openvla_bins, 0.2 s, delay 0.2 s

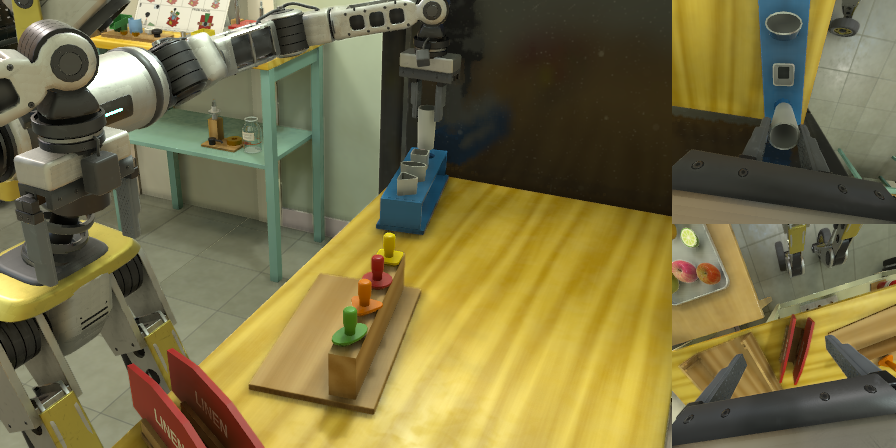R -264 26 809, 0 89 45, 50 -39 78, 110. L 184 -223 1513, 0 89 45, -87 -22 44, 37. Base. Camera 1497, 0 -89 -45

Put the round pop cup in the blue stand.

128 128 128 128 128 128 255 128 141 135 128 128 128 62 128 128 128
